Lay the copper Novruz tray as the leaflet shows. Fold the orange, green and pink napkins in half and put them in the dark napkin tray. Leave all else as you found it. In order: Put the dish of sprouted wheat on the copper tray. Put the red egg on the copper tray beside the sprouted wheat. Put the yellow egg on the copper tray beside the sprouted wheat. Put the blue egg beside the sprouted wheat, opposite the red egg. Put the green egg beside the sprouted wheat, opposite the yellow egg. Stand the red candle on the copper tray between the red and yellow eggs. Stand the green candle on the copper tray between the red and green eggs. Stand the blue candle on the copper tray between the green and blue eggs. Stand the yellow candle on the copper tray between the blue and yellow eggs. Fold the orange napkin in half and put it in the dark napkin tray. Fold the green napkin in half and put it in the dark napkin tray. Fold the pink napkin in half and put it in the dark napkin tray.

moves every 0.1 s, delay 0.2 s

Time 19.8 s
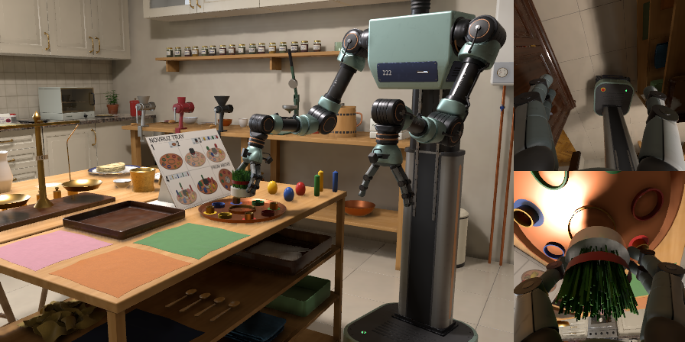C510 R485599684474595482556500417083t500447646i512546647m488547647e561542746 L587583586500600500431500572126t500575645i512426647m488426647e644542639

R501509503
R501503501
hold
hold
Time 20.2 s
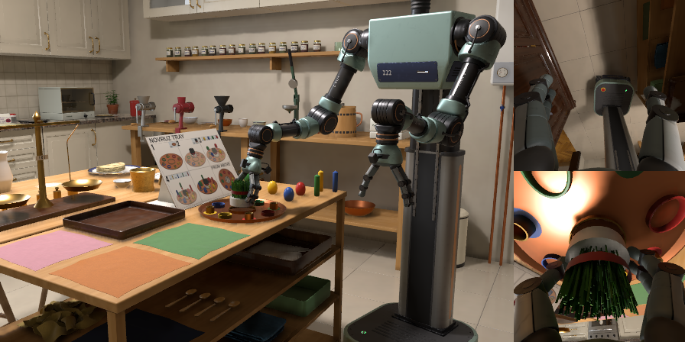C510 R484608686473595482556500417083t500447646i512546647m488547647e562542746 L587584586500600500431500572126t500575645i512426647m488426647e644542639

hold
hold
hold
R501497500
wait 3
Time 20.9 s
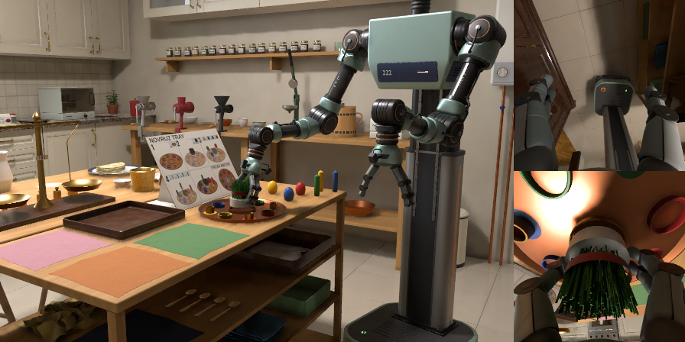C510 R484608686473595482556500417083t500447646i512546647m488547647e562542746 L587584586500600500431500572126t500575645i512426647m488426647e644542639

R501499500
hold
R502500500
R502502500
R502503500
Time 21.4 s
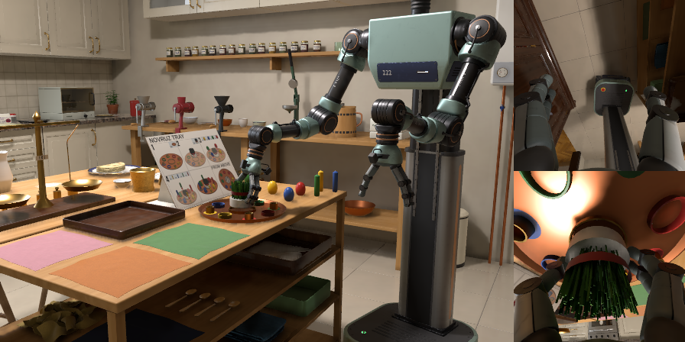C510 R484608686473595482556500417083t500447646i512546647m488547647e562542746 L587584586500600500431500572126t500575645i512426647m488426647e644542639

R501502500
R501502500
R501503500
R501503500
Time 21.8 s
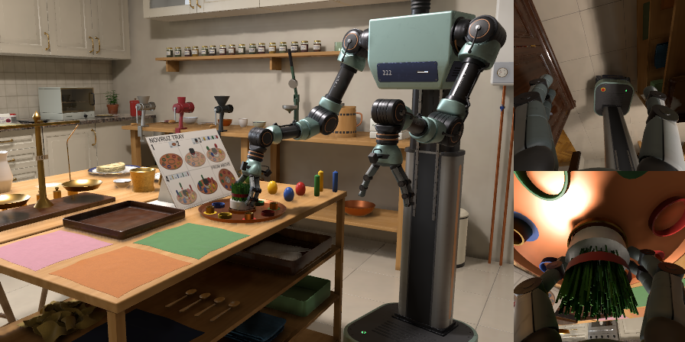C510 R484610686473595482556500417083t500447646i512546647m488547647e562543745 L587584586500600500431500572126t500575645i512426647m488426647e644542639

R501502500
R502502499
R502503499
R501502500
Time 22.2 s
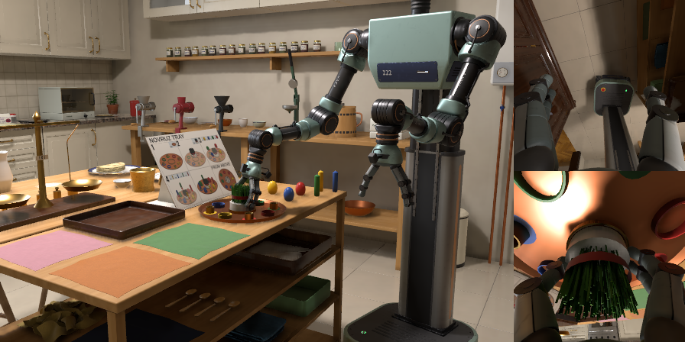C510 R484612686473595482556500417083t500447646i512546647m488547647e562543745 L587584586500600500431500572126t500575645i512426647m488426647e644542639

R501501500
R501498500
hold
hold
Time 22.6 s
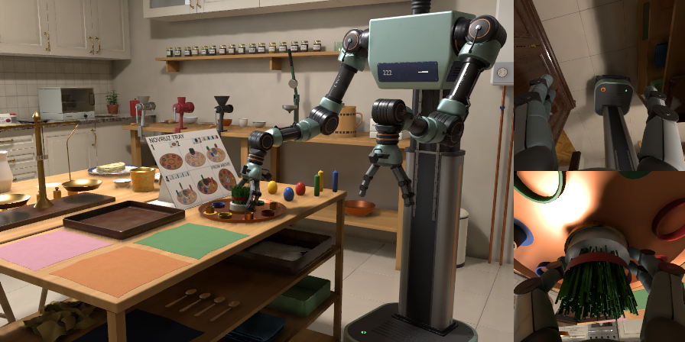C510 R484613686473595482556500417083t500447646i512546647m488547647e563543744 L587583586500600500431500572126t500575645i512426647m488426647e644542639

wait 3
R501499501t500511501i500492500m500491500
Rt500502500i500499500m500499500
Rt500499500i500501500m500501500
Rt500498500i500502500m500502500
Rt500497500i500503500m500503500
Rt500495500i500508500m500507500
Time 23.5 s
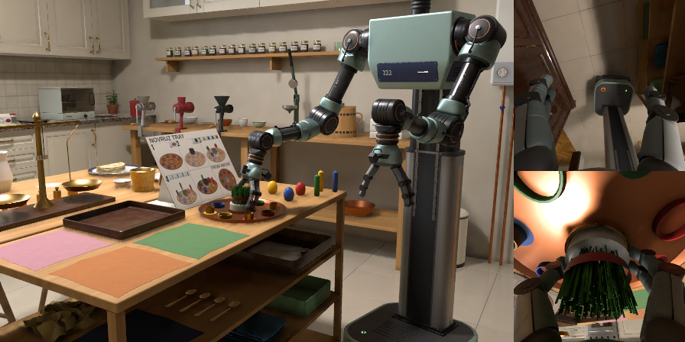C510 R484613686473595482556500417086t500445646i512547647m488548647e563543744 L587584586500600500431500572126t500575645i512426647m488426647e644542639

Rt500489500i500515500m500515500
Rt500492500m500512500
Rt500496500
hold
Rt500501500
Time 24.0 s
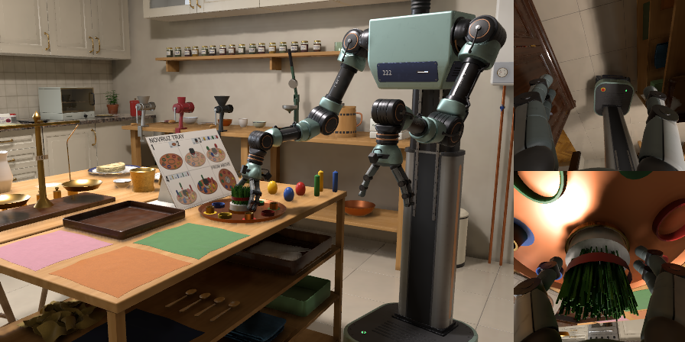C510 R484613686473595482556500417109t500435646i512561647m488561647e563543744 L587584586500600500431500572126t500575645i512426647m488426647e644542639

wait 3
R501497500 L501498500
R501492500e500494498 L501493500e499493499
R501485500e500485497 L501485500e500485499
R501477500e499479498 L501477500e499479499
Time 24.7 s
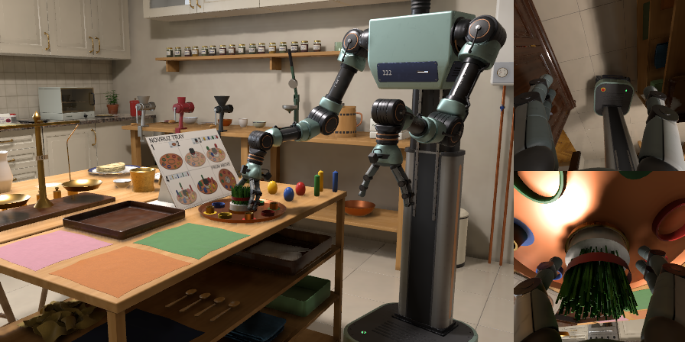C510 R484613686473595482556500417111t500436646i512563647m488563647e563543744 L587583586500600500431500572126t500575645i512426647m488426647e644542639

R502473501e499478499 L502473501e498478499
R502474501e499479499 L502474501e499478499
R501477500e499479498 L501477500e499478499
R501478500e499479497 L501479500e499478498
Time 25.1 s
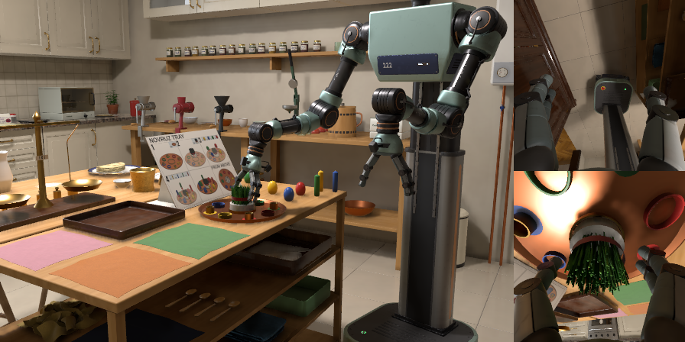C510 R484604686473595482556500417111t500436646i512563647m488563647e563535744 L587575586500600500431500572126t500575645i512426647m488426647e644534639

R501477500e499478498 L501478500e499478499
R501477500e499478498 L501478500e499478499
R501481501e499479497 L501481501e500479499
R501487501e500482496 L501487501e501482499
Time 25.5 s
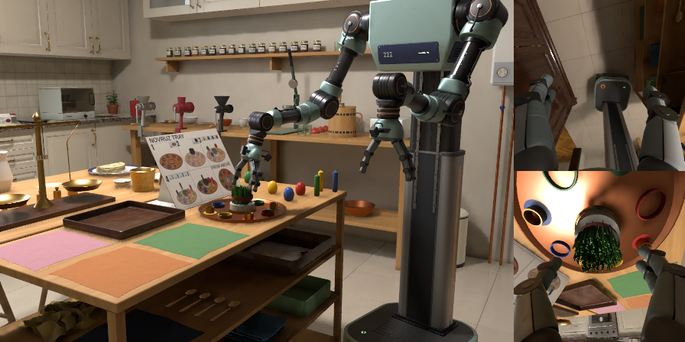C510 R484594686473595482556500417111t500436646i512563647m488563647e563526745 L587565586500600500431500572126t500575645i512426647m488426647e644525639

hold
hold
hold
hold
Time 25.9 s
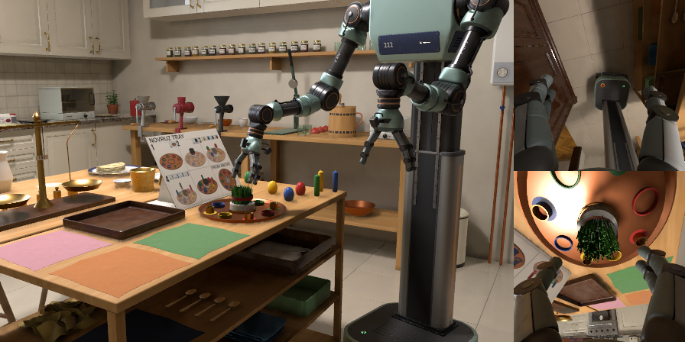C510 R484589686473595482556500417111t500436646i512563647m488563647e563519744 L586560586500600500431500572126t500575645i512426647m488426647e644518639

hold
R504497504501502500500
R508497508501503499500t500501500 L502499500
R514496515501505498500t500504501i500497501m500497501
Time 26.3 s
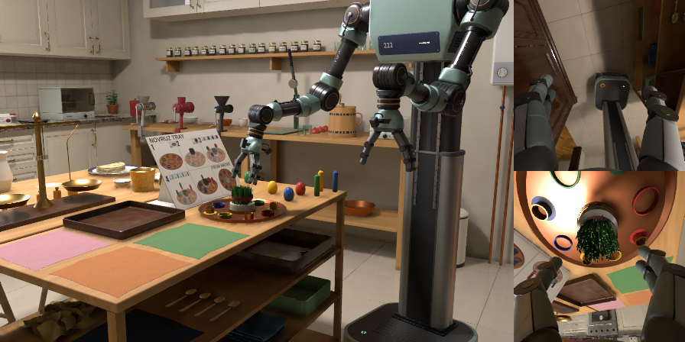C510 R484589686473595482556500417111t500436646i512563647m488563647e563519744 L586560586500600500431500572126t500575645i512426647m488426647e644518639

R520495521501508497500t500503500i500497500m500497500
R525495527502510496500t500503500i500498500m500498500
R527495530502511496500t500507501i500495501m500495501
R529495532502512496500t500502500i500497500m500497500
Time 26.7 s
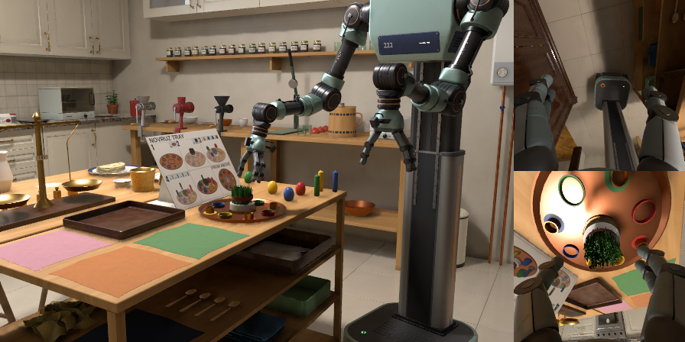C510 R490588692475596486549500413106t500438646i512561647m488561647e566520750 L587560586500600500431500572126t500575645i512426647m488426647e644518639

R528496532502511495500t500498500i500500499m500500499
R528497532502511495500t500503500i500497500m500497500
R528499532501511495500t500502499i500497499m500497499
R529500532500511495500t500503499i500496500m500496500
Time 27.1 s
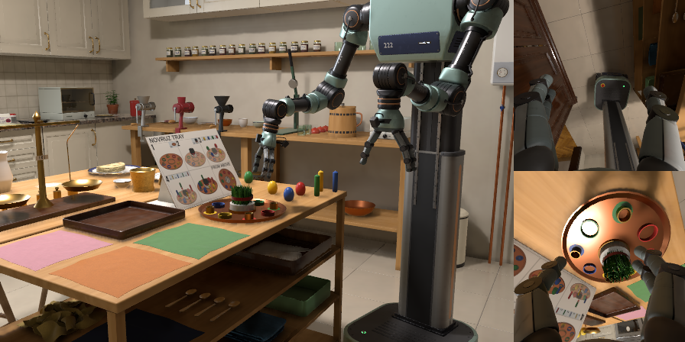C510 R501587706479597493533500406100t500441646i512558647m488558647e571518764 L587560586500600500431500572126t500575645i512426647m488426647e644518639

R529500533500511495500t500502499i500496500m500496500
R528501532501511495500t500503500i500495500m500495500
R528501532501511494500
R528501532500511495500t500503500i500495500m500496500
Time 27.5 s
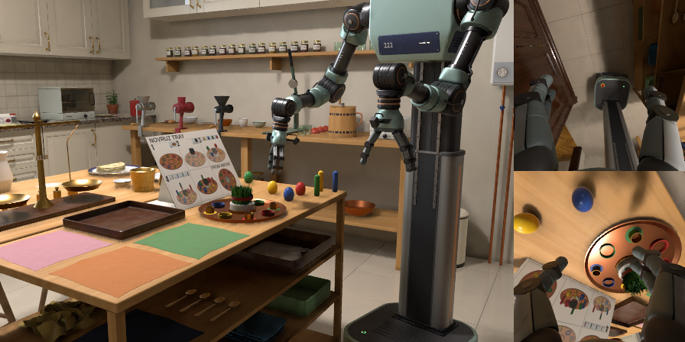C510 R513587720485599496517499402093t500444646i512554647m488554647e574511780 L587560586500600500431500572126t500575645i512426647m488426647e644518639

R528501532500511495500t500507500i500495500m500495500
R529500532500511495500t500503500i500495500m500495500
R529501533501511495500t500506500i500495500m500495500
R528505532501510495500t500502500i500496500m500496500
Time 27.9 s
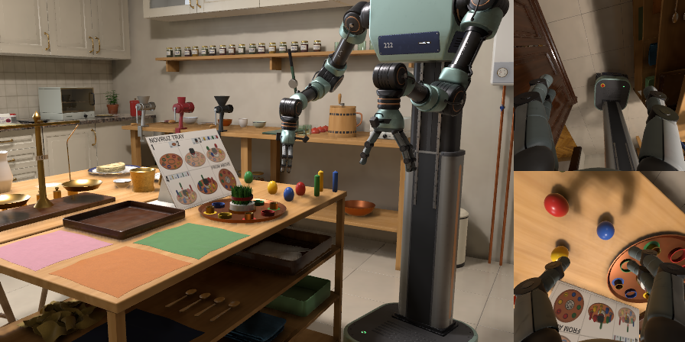C510 R525588734492600499500499400083t500449646i512548647m488549647e574499793 L587560586500600500431500572126t500575645i512426647m488426647e644518639

R526510529500509496500t500503500i500497500m500497500
R521517523500505497500t500502500
R515521516t500503500
R510517510500500500500t500502500i500497500m500497500
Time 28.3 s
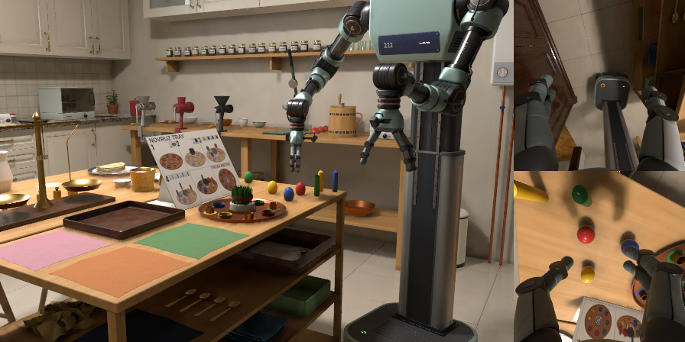C510 R537590747499600500485500401074t500453646i512543647m488544647e573487803 L587560586500600500431500572126t500575645i512426647m488426647e644518639

R507511506t500506500i500494500m500494500
R504505502t500502500i500499500m500499500
Ri500502500m500502500
R501499500
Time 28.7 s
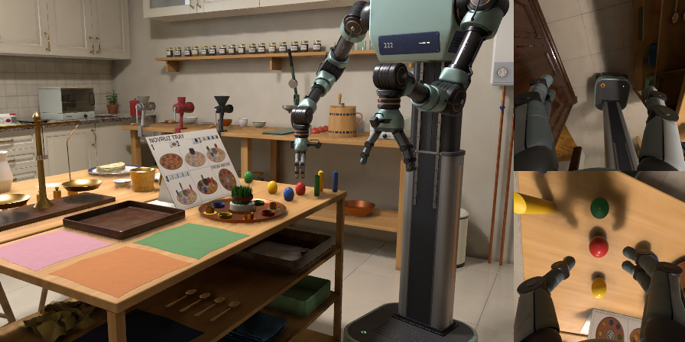C510 R542598752500600500484500401067t500456646i512540647m488540647e580490802 L587560586500600500431500572126t500575645i512426647m488426647e644518639

Rt500499500
hold
R501501500
R501504500t500501500i500499500m500499500
R501510499t500504500i500497500m500497500
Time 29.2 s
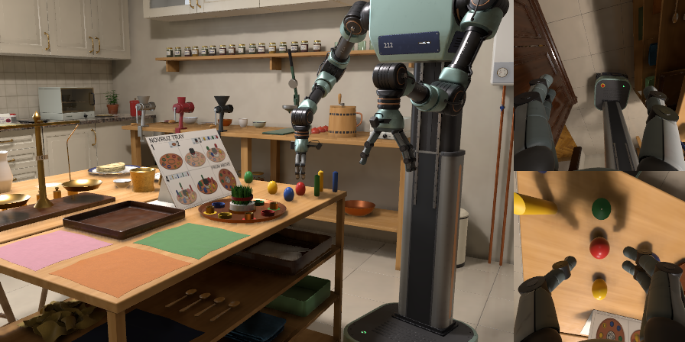C510 R542598753500600500484500401068t500457646i512542647m488542647e580491802 L586560586500600500431500572126t500575645i512426647m488426647e644518639

R500514499t500502500i500498500m500498500
R500516499t500504500i500497500m500497500
R500517500t500501500i500499500m500499500
R500517500t500504500i500497500m500497500
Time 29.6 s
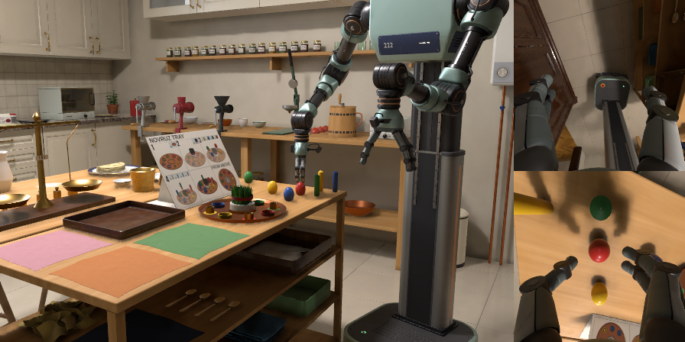C510 R541603752500600500484500401064t500459646i512540647m488540647e583495799 L587560586500600500431500572126t500575645i512426647m488426647e644518639

R500516500t500501500i500499500m500499500
R501512500t500499500
R501507500
hold
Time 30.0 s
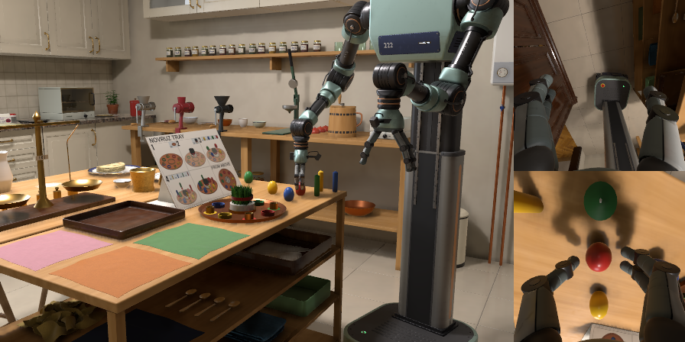C510 R541610752500600500484500401059t500462646i512538647m488538647e587502794 L587560586500600500431500572126t500575645i512426647m488426647e644518639

hold
hold
Rt500508500i500492500m500492500
Rt500512500i500488500m500488500
Rt500512500i500488500m500488500
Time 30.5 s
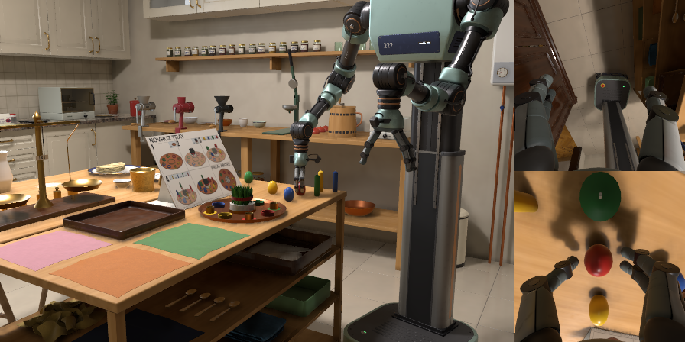C510 R541612752500600500484500401060t500461646i512538647m488538647e587503793 L587560586500600500431500572126t500575645i512426647m488426647e644518639

Rt500513500i500488500m500487500
Rt500502500i500498500m500498500
Rt500504498i500497499m500497499
Rt500508497i500495498m500495498
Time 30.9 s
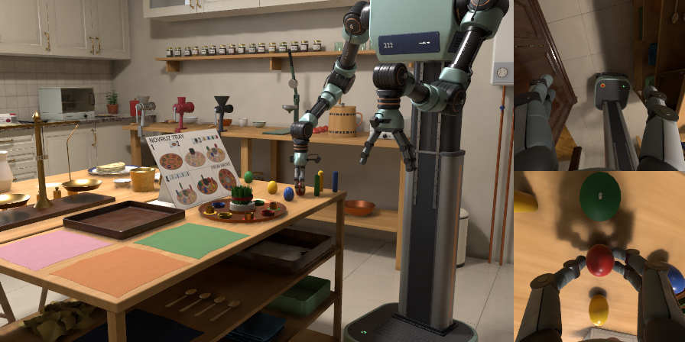C510 R541612752500600500484500401035t500474646i512525647m488525647e587503793 L587560586500600500431500572126t500575645i512426647m488426647e644518639

Rt500509497i500494498m500494498
Rt500509497i500493498m500493498
hold
Rt500509498
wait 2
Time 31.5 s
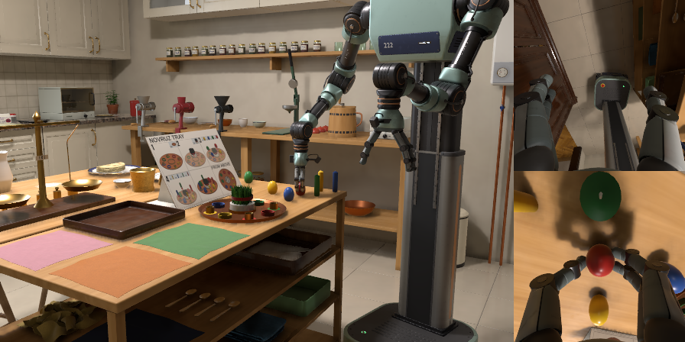C510 R541612752500600500484500401034t500475645i512525646m488525647e587503793 L587560586500600500431500572126t500575645i512426647m488426647e644518639

R501495499
R501489499
R501479500
R500471499
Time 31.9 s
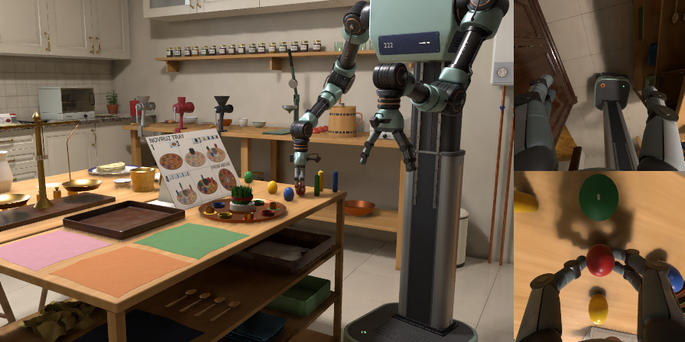C510 R541611752500600500484500401034t500475645i512525646m488525647e587503793 L587560586500600500431500572126t500575645i512426647m488426647e644518639

R498466493
R495466487500499500500
R491474476500497500500
R487485467500496499500
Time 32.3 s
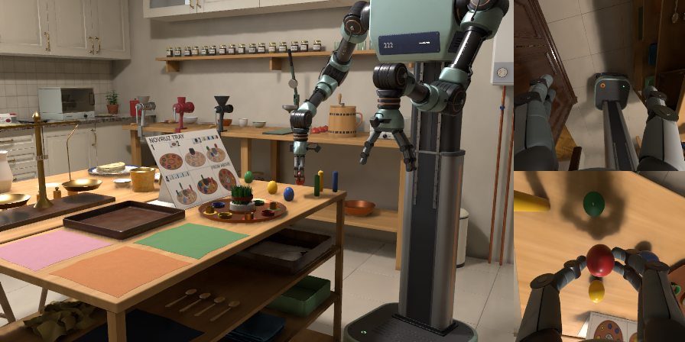C510 R540599750500600500484500401034t500475645i512525646m488525647e582495799 L587560586500600500431500572126t500575645i512426647m488426647e644518639

R485494462500496500500
R485498461500495500500
R485499461500495500500
R485499463500496500500
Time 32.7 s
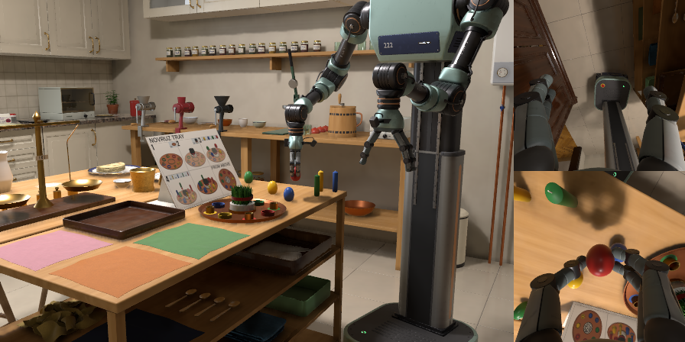C510 R534594736500600500490500401033t500475645i512525646m488525647e579500794 L586560586500600500431500572126t500575645i512426647m488426647e644518639

R485499462500496501500
R485499461500495501500
R485499461500495500500
R484499461500496500500
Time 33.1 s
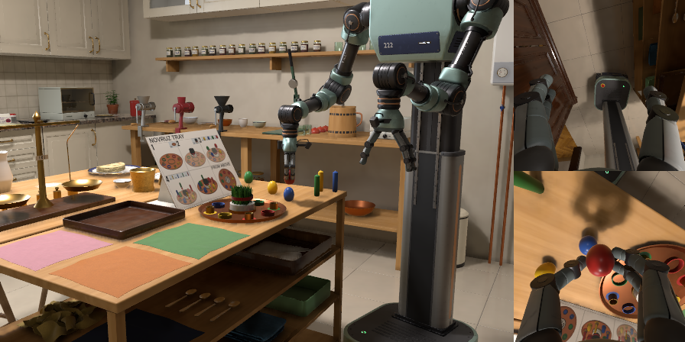C510 R527594719500600500497500400033t500475645i512525646m488525647e580514777 L587560586500600500431500572126t500575645i512426647m488426647e644518639

R484499462500496500500
R485499462500495500500
R485499462500495501500
R485499462500496501500
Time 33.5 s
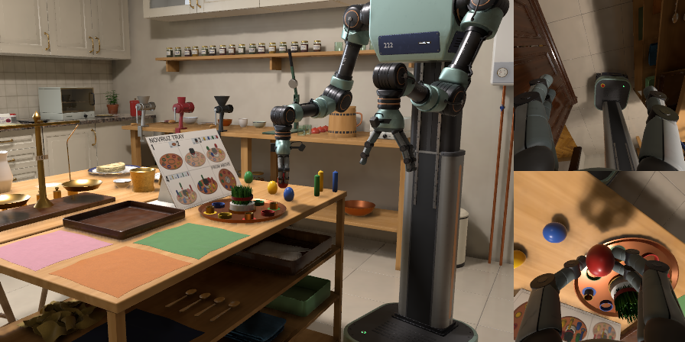C510 R520594702501600500504500400033t500475645i512525646m488525647e578521758 L587560586500600500431500572126t500575645i512426647m488426647e644518639

R484498461499496501500
R485500462500496500500
R485506464500496500500
R487513468500497500500
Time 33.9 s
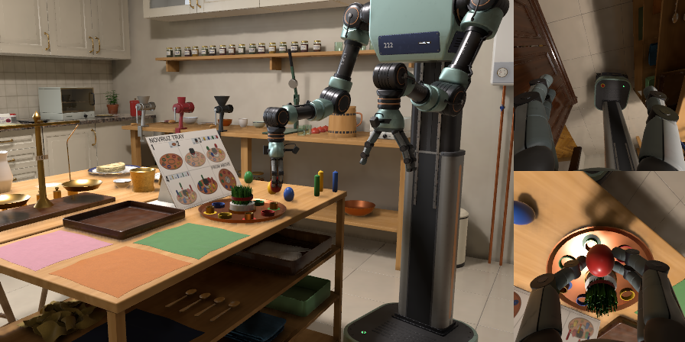C510 R513594686500600500510500401033t500475645i512525646m488525647e573523740 L587560586500600500431500572126t500575645i512426647m488426647e644518639

R490520477499498501500
R493523486
R496519492
R498511496
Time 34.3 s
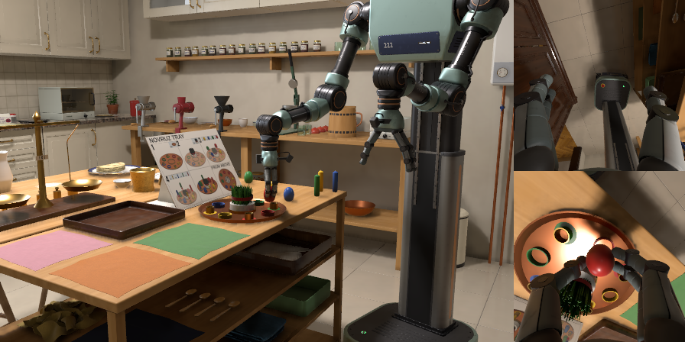C510 R507601674500600500514500401033t500475645i512525646m488525647e566520724 L587560586500600500431500572126t500575645i512426647m488426647e644518639

hold
R501500501500500500500
R501499501
hold
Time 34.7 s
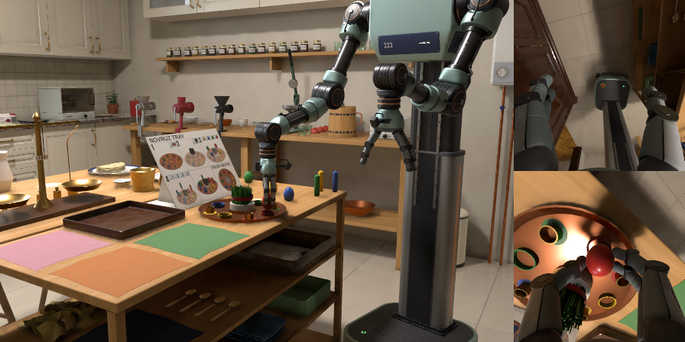C510 R506606672500600500514500401033t500475645i512525646m488525647e564518719 L587560586500600500431500572126t500575645i512426647m488426647e644518639

hold
hold
hold
R501499501
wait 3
R500500501
hold
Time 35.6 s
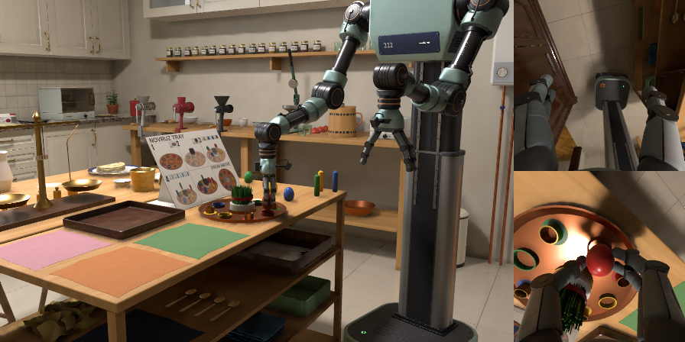C510 R506606672500600500514500401033t500475645i512525646m488525647e563518719 L587560586500600500431500572126t500575645i512426647m488426647e644518639

R501501500
R501503500
R501504501
R501504501
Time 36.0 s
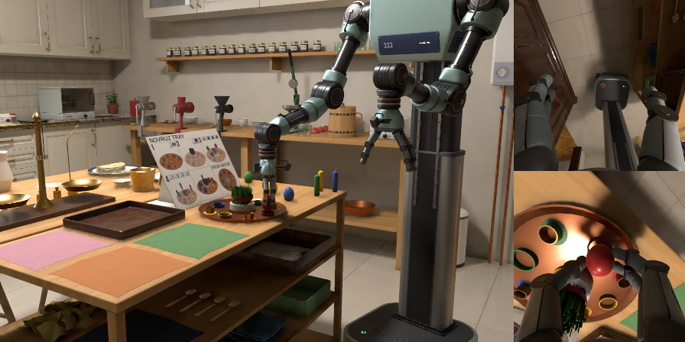C510 R506607672500600500514500401033t500475645i512525646m488525647e563517719 L587560586500600500431500572126t500575645i512426647m488426647e644518639

R501504501
R501504501
R501504500
R501504501
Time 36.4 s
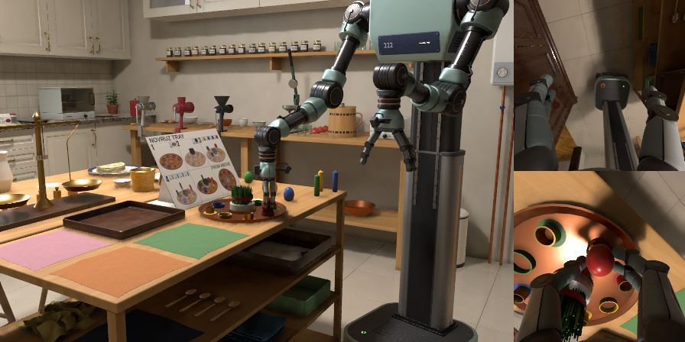C510 R506609672500600500514500401033t500475645i512525646m488525647e562517718 L587560586500600500431500572126t500575645i512426647m488426647e644518639

R500503501
R500502501500500501500
R501499501500500500500
R502498501
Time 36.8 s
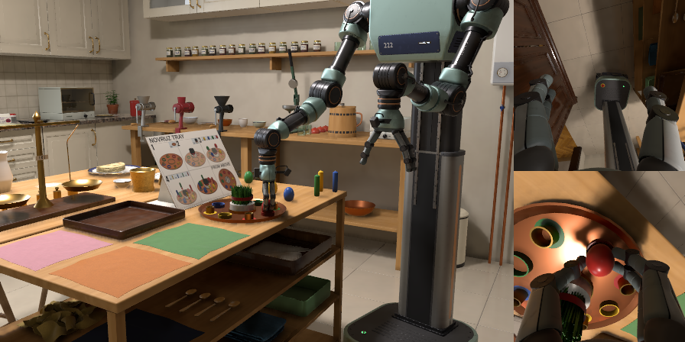C510 R506611672500600500514500401033t500475645i512525646m488525646e561516717 L587560586500600500431500572126t500575645i512426647m488426647e644518639

R501499500500500500500
R501499500
hold
hold
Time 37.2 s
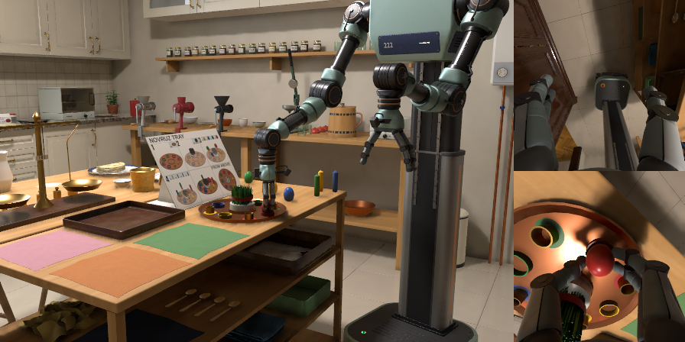C510 R506611672500600500514500401033t500475645i512525646m488525646e561516717 L587560586500600500431500572126t500575645i512426647m488426647e644518639

Rt500508498
Rt500504499i500497499m500497499
Rt500499500i500501500m500501500
Rt500498500i500502500m500502500
Rt500497500i500503500m500503500
Rt500496500i500504500m500504500
Rt500492500i500508500m500508500
Rt500490500i500510500m500510500
Rt500492500
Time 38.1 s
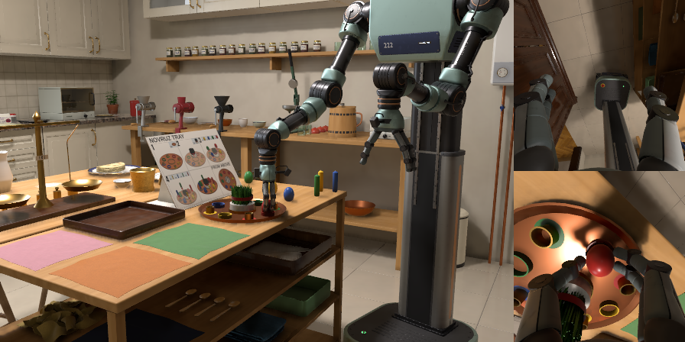C510 R506611672500600500514500401041t500471645i512528647m488528647e561516717 L587560586500600500431500572126t500575645i512426647m488426647e644518639

hold
hold
hold
hold
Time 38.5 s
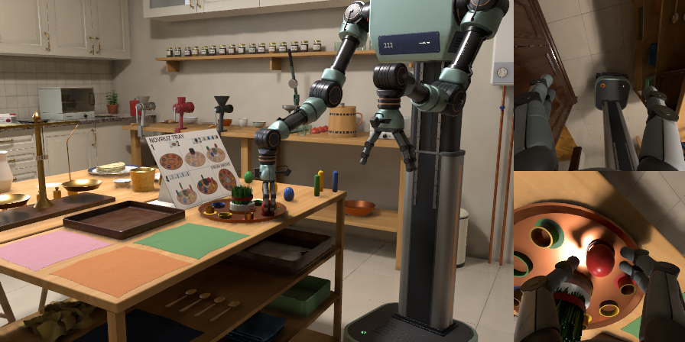C510 R506611672500600500514500401060t500461645i512538646m488538646e561516717 L587560586500600500431500572126t500575645i512426647m488426647e644518639

hold
R501494500
R501488500
R501479501
R502472502
R503466505
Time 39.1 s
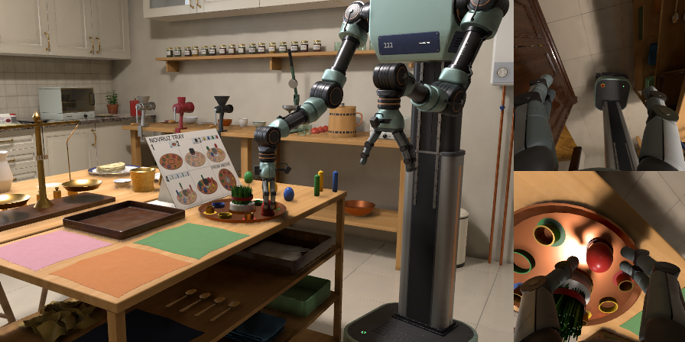C510 R506608672500600500514500401060t500461645i512538646m488538646e562517718 L587560586500600500431500572126t500575645i512426647m488426647e644518639

R506464511t500499500i500501500m500501500
R509472523
R511483533t500498500i500502500m500502500
R511491538
